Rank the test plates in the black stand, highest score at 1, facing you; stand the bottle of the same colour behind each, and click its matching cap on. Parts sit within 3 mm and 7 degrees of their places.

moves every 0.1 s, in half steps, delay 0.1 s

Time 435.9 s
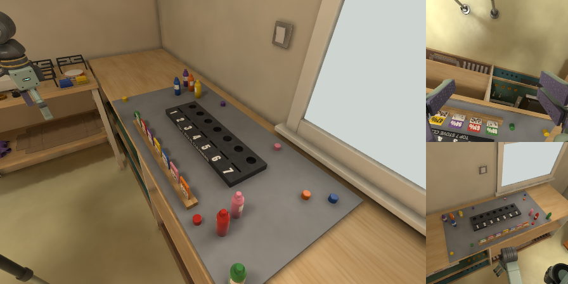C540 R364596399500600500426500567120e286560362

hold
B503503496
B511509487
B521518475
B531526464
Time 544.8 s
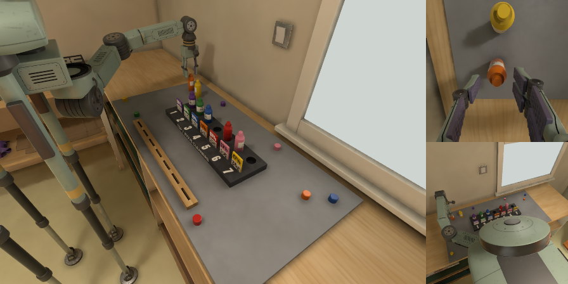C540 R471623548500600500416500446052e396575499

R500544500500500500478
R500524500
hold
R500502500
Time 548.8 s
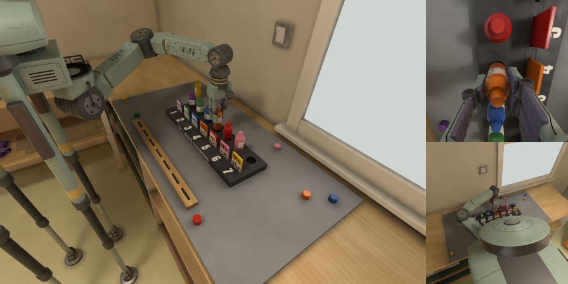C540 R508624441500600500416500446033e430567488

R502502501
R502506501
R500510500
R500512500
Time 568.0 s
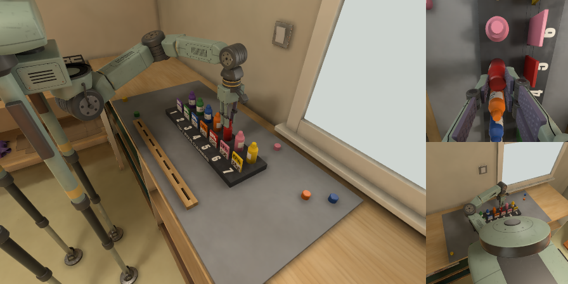C540 R518619425501600501416501446025e445567478

hold
R500516500
R500506500
R500496500
R498488499
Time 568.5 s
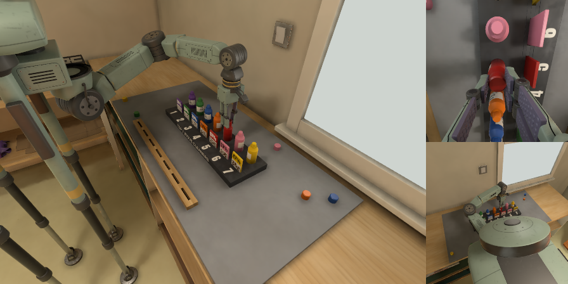C540 R518619425501600500416501446025e445567478

R498486499
hold
R500498500
hold
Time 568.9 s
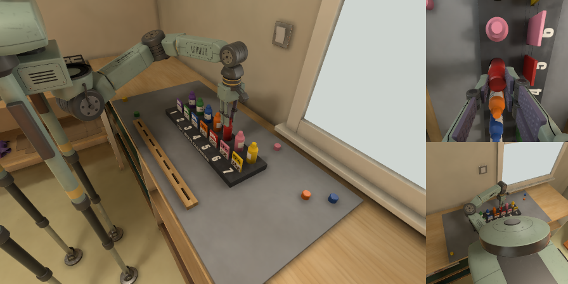C540 R518618425500600501416501446025e445566478

hold
R500506500
R502512501498500499518
R502510501
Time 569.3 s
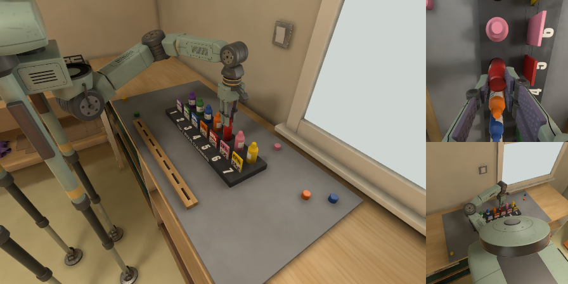C540 R518618425500600500416500446025e445567478

hold
hold
hold
hold
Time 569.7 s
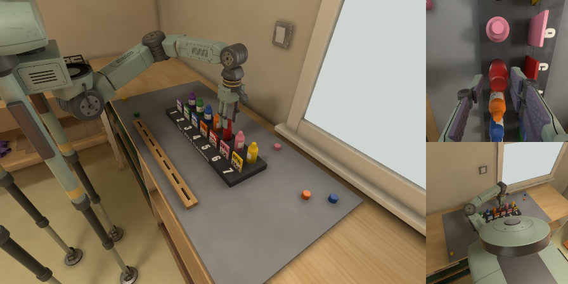C540 R519619426500600500416500446043e445567478

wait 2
R500482500
R500466500500500500503
R499464502
R499476510
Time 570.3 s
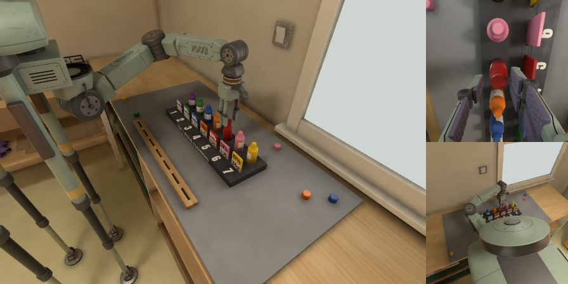C540 R519615425500600500416500446046e445565477

R500480544
R499484582
R497500606
R495518612
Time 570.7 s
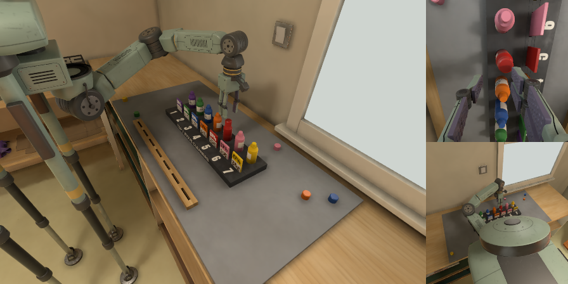C540 R518611437501600500416500446046e439565482

R498530611
R498532611
R497532613
R497532613
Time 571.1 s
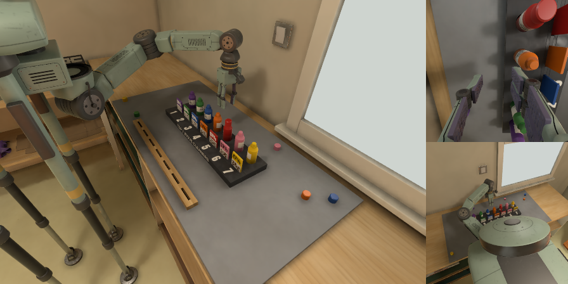C540 R518617460500600499416500446046e432570488

R498532611
R498532611502500501500
R499532609
R499534609
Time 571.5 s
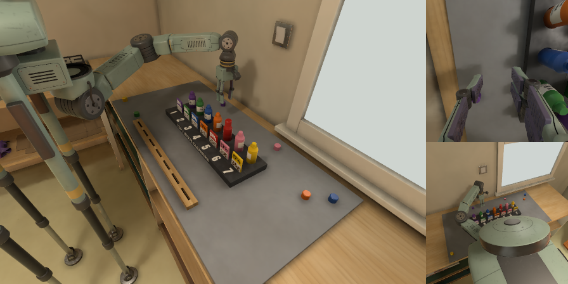C540 R517623483500600499416499446046e428574491

R499540602
R498544585
R498544558
R500538532
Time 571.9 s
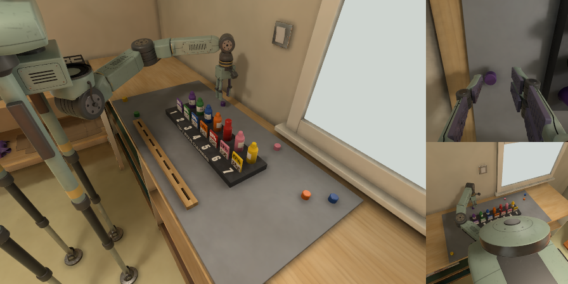C540 R517632503500600499416499446046e428579492

R501524511
hold
hold
hold
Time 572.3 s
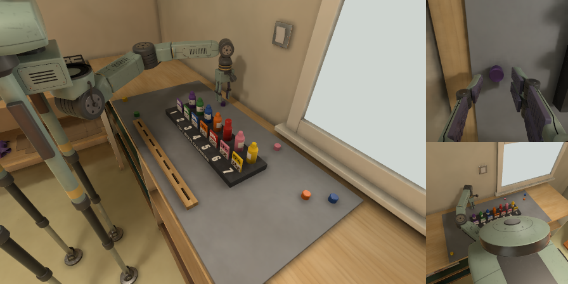C540 R517636506500600500416500446046e428581493

hold
R502518501
R502534501
R502542501
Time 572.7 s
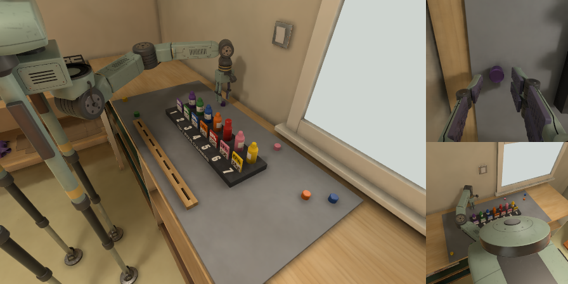C540 R517639506500600500416500446046e428583493

R501532498500500500471
R499518497
R500508500
hold
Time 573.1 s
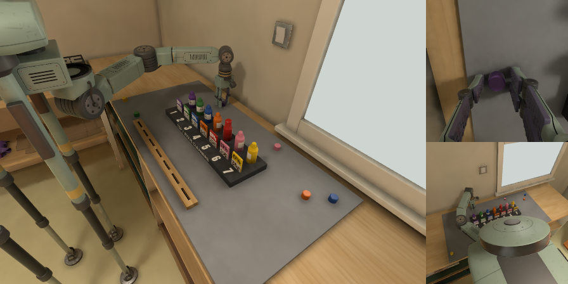C540 R517644506500600500416500446035e428585493

R500502500
hold
hold
hold
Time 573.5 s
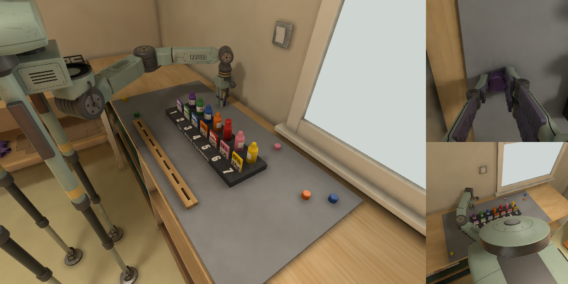C540 R517644506500600500416500446025e428585493

hold
R500490500500500500490
R500480500
R494470498
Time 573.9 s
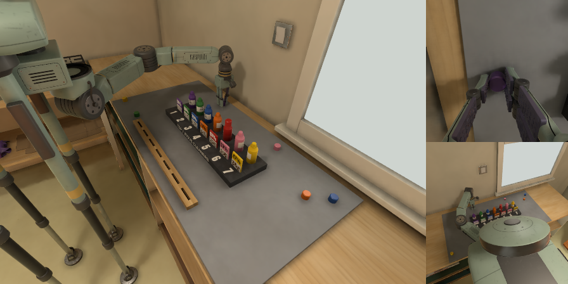C540 R517642506500600500416500446024e428584493

R485466493
R464454486
R444440478
R431434472
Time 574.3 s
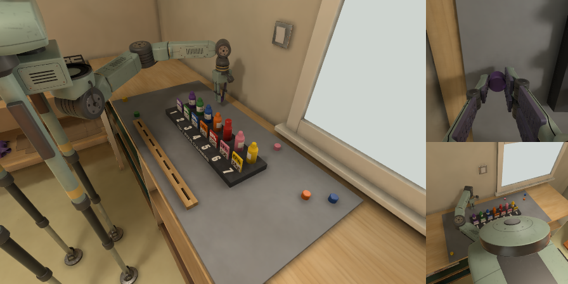C540 R510633503500600501416501446024e420579495

R424436469
R424438469
R422438469
R421440466
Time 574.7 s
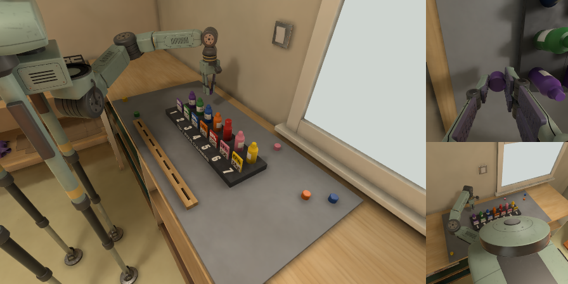C540 R495620497501600501416501446024e405571498

R420444468
R428462470
R437482473
R459508483
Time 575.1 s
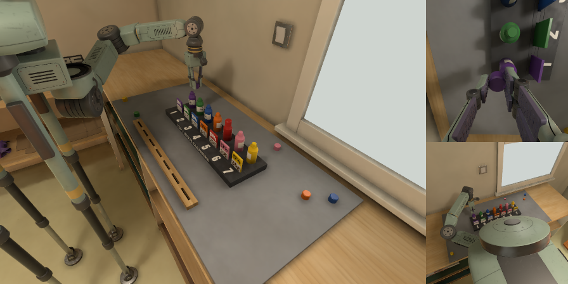C540 R480612490500600501416501446024e391567497

R481524494
R498522499
hold
hold
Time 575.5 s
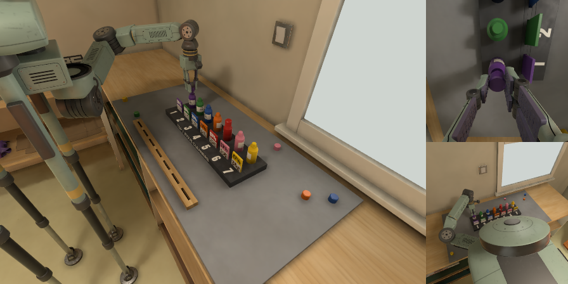C540 R478615489500600500416500446024e389569498

hold
R500502500
R498504499
R498508499
R500512500
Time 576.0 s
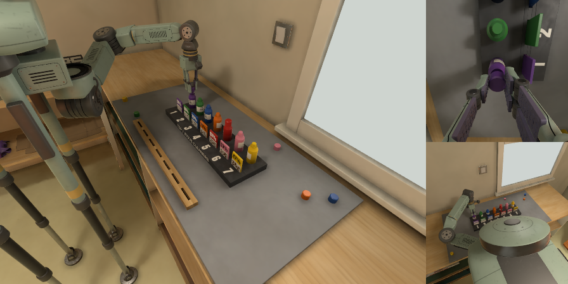C540 R477616489500600500416500446024e389569498

R500516500
R500518500
R500520500
R500520500
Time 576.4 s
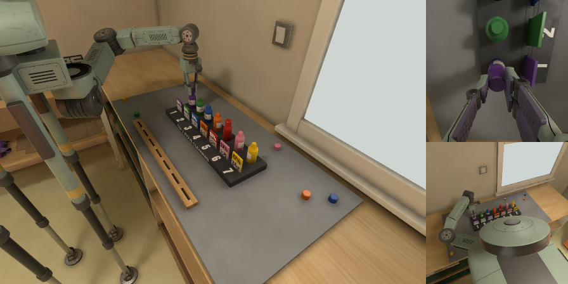C540 R477619489500600500416500446024e388570498

R500522500
R500526500
R500526500
R500524500
